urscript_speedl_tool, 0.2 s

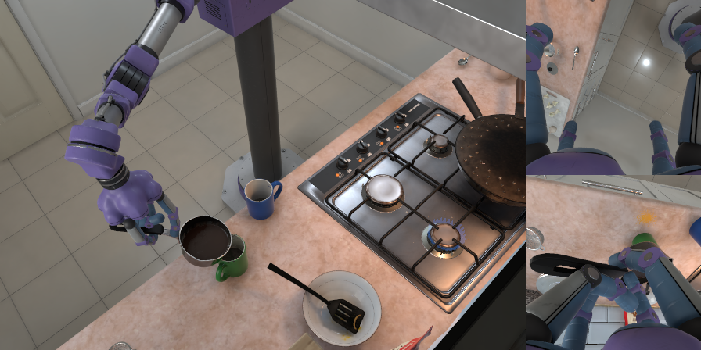R -307 845 510, 18 98 -10, 98 -17 10, 0, tips 0 28 129, 10 -6 173, 0 38 187, -10 -5 174. L 385 641 1444, 13 95 -27, -95 3 -32, 195, tips 0 110 179, 110 0 179, 0 -110 179, -110 0 179. Camera 1061, -6 79 61, 100 8 0

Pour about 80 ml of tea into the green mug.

speedl(in_tool([0.011, 0.027, -0.002, -0.04, 0.01, -0.17]), a=5) # right
rq_move(255) # right
set_thumb([0.000, 0.000, 0.000]) # right
set_index([0.000, 0.000, 0.000]) # right
set_middle([0.000, 0.000, 0.000]) # right
set_ring([0.000, 0.000, 0.000]) # right
speedl(in_tool([0.000, 0.000, 0.000, 0.00, 0.00, 0.00]), a=5) # left
rq_move(0) # left
set_thumb([0.000, 0.000, 0.000]) # left
set_index([0.000, 0.000, 0.000]) # left
set_middle([0.000, 0.000, 0.000]) # left
set_ring([0.000, 0.000, 0.000]) # left
